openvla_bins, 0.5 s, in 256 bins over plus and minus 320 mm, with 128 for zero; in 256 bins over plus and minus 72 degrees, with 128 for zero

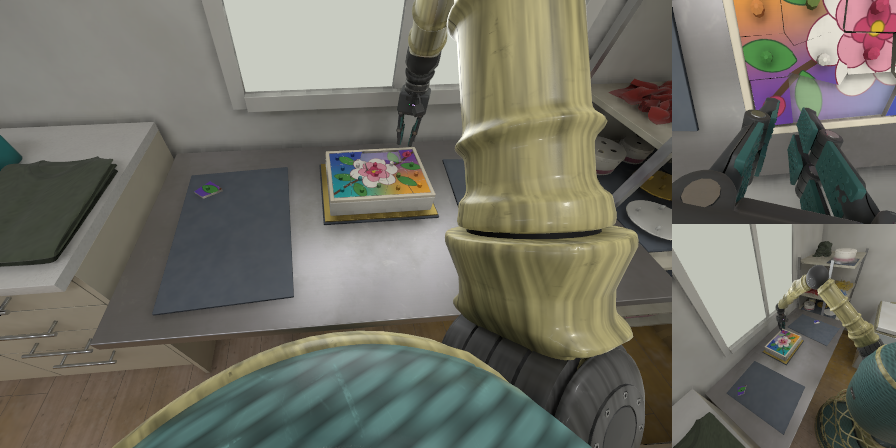R 220 -275 894, 0 64 77, -95 -24 20, 22. Base. Head -32 50. Camera 1430, 0 -64 -77

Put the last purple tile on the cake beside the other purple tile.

76 132 122 128 117 115 142 128 128 128 128 128
